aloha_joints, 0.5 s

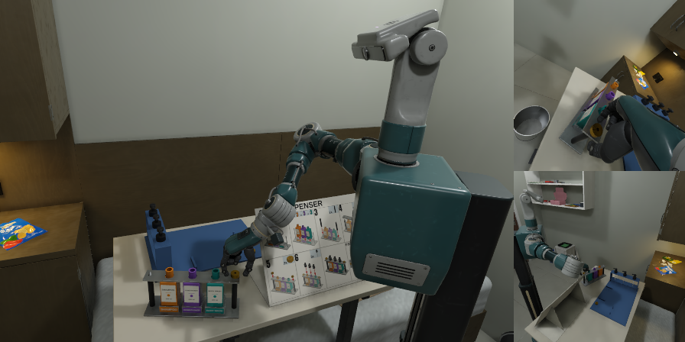R joints 86 55 -123 136 17 -56 85, 399 -88 135, 5 2 -100, 91 41 5, 24, tips 15 20 125, 15 74 125, 7 43 74, -10 40 66, -22 39 60. Torso joints 803. Base. Camera 137 634 741, 27 -90 -36, -95 -30 5
[1.499, 0.965, -2.148, 2.368, 0.290, -0.979, 1.479, 0.25, 0.015, 0.020, 0.125, 0.015, 0.074, 0.125, 0.007, 0.043, 0.074, -0.010, 0.040, 0.066, -0.022, 0.039, 0.060, 0.803, 0.000, 0.000, 0.000]

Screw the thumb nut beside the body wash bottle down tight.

[1.494, 0.985, -2.151, 2.373, 0.269, -0.970, 1.478, 0.13, 0.015, 0.028, 0.125, 0.015, 0.069, 0.126, 0.007, 0.043, 0.074, -0.010, 0.040, 0.066, -0.021, 0.039, 0.060, 0.803, 0.000, 0.000, 0.000]
